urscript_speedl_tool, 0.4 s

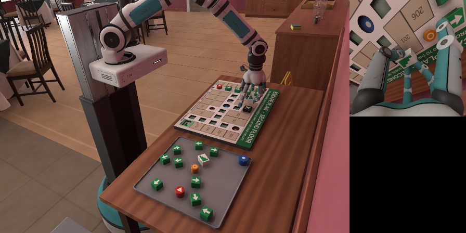R 328 617 1048, 0 100 -1, 84 0 -54, 28, tips 0 -23 146, 89 -29 145, 13 18 146, -13 17 146, -89 -29 145. Base. Camera 689, -5 55 83, 100 9 0

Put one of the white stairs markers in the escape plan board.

speedl(in_tool([0.279, -0.009, 0.001, 0.01, 0.01, -0.03]), a=5)
rq_move(233)
set_thumb([0.000, 0.000, 0.000])
set_index([0.000, 0.000, 0.000])
set_middle([0.000, 0.000, 0.000])
set_ring([0.000, 0.000, 0.000])
set_little([0.000, 0.000, 0.000])
set_base([0.000, 0.000, 0.000])
